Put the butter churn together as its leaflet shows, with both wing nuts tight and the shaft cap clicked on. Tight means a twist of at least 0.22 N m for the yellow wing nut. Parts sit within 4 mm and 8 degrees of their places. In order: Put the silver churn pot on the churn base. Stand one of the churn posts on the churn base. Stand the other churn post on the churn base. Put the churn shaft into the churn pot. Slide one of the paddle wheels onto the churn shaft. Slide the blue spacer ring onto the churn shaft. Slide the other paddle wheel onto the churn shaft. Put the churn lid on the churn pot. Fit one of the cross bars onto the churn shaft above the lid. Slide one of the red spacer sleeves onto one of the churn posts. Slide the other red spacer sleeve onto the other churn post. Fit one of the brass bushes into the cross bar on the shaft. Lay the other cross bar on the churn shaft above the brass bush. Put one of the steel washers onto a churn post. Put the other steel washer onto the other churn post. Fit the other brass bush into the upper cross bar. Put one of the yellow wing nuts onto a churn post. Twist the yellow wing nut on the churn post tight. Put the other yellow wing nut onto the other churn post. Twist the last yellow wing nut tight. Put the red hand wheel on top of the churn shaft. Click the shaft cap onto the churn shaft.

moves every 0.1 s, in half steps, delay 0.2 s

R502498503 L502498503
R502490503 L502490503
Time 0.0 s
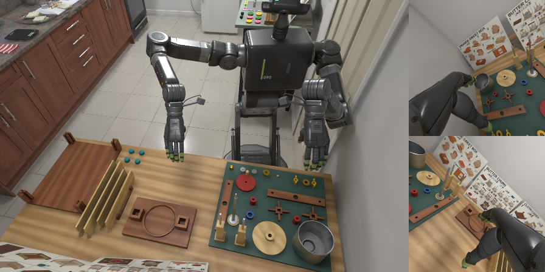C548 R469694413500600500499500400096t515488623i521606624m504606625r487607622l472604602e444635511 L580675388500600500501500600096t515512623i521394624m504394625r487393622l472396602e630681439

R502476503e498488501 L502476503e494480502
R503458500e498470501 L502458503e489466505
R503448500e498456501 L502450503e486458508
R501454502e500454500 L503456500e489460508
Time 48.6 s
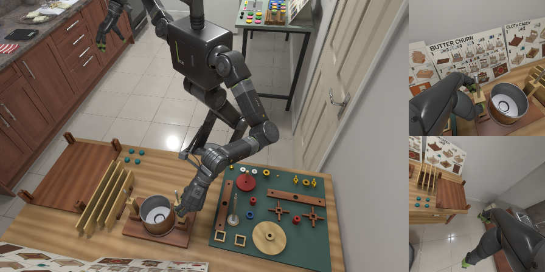C548 R382650543500600500426500433096t515488623i521606624m504606625r487607622l472604602e410617636 L469711358451587511522500598020t515473624i524438626m507437625r490457556l478458551e553694428

hold
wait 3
L502500499
hold
hold
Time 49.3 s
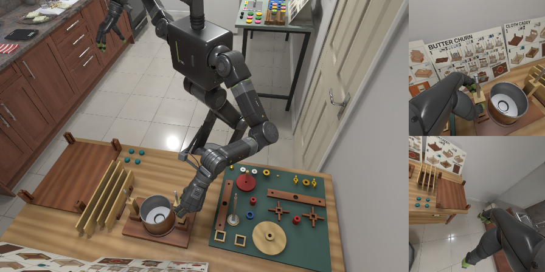C548 R382650543500600500426500433096t515488623i521606624m504606625r487607622l472604602e410617636 L469711358451587511522500598020t515473624i524438626m507437625r490457556l478458551e553694428

hold
L497500500499498498500
L497504500500496500500
L496506498502492499500t505473491
L498510497503490500500
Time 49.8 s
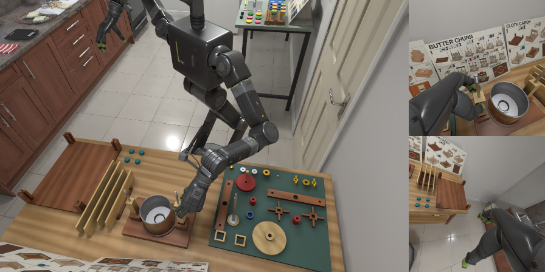C548 R382650543500600500426500433096t515488623i521606624m504606625r487607622l472604602e410617636 L469711358451587510521500598020t515473624i524438626m507437625r490457556l478458551e553694428

L498510497502492499500
L499512498502494499500
L499510498
L499512498
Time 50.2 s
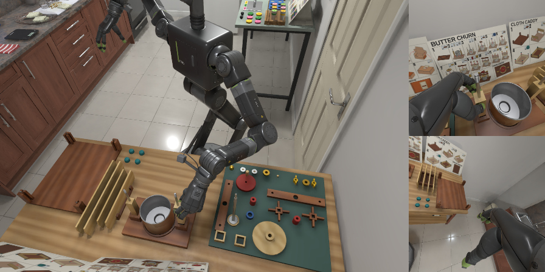C548 R382650543500600500426500433096t515488623i521606624m504606625r487607622l472604602e410617636 L469714358451587509515499599020t516473624i524438626m507438625r490457556l478458551e552696428

L497512500
L498512501
L498512501
L500512500
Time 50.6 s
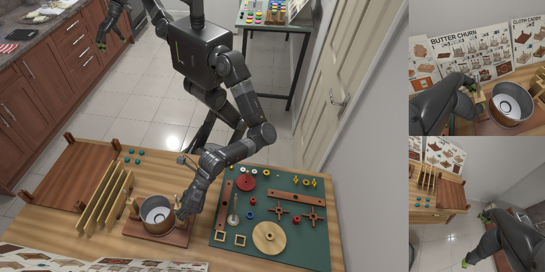C548 R382650543500600500426500433096t515488623i521606624m504606625r487607622l472604602e410617636 L469716358451587509515498599020t516473624i524438626m507438625r490457556l478458551e552697429

L499512498
L499512498
L499512498
L500514500
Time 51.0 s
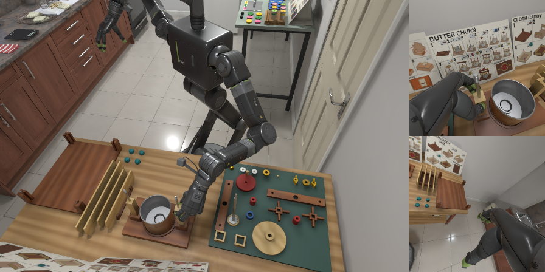C548 R382650543500600500426500433096t515488623i521606624m504606625r487607622l472604602e410617636 L469718358451587509515499599020t516473624i524438626m507438625r490457556l478458551e552697430

L500512500
L497512500
L497510500
L497512500
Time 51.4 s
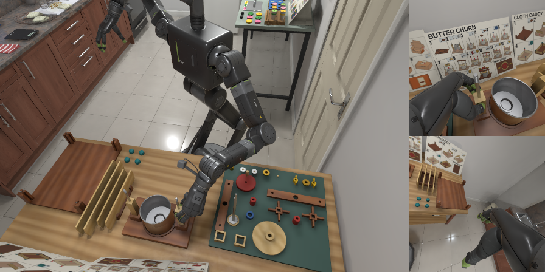C548 R382650543500600500426500433096t515488623i521606624m504606625r487607622l472604602e410617636 L469721358451587509515499599020t516473624i524438626m507438625r490457556l478458551e552698431

L500510500
L500508500
Lt503472490m498512495
hold
